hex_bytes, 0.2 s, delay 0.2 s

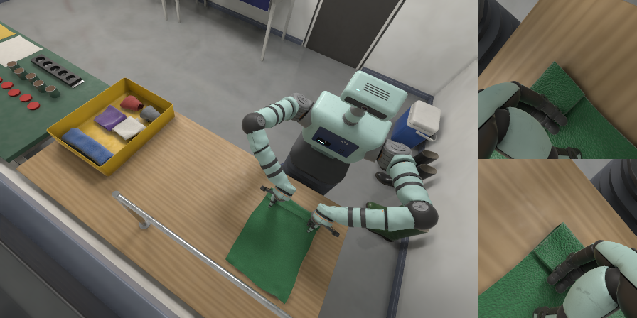R 256 996 368, -24 90 -37, 49 44 75, 28, tips 13 19 105, 18 59 105, 4 59 105. L 428 997 258, -24 90 -37, -49 -44 -75, 27, tips 12 -19 105, 18 -59 105, 3 -59 105. Base. Camera 1832, 8 85 52, 100 -10 0

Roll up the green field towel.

8227B079786A800890A7380080080080080080080080080082385179779D7F7762A97800800800800800800800800800800800800
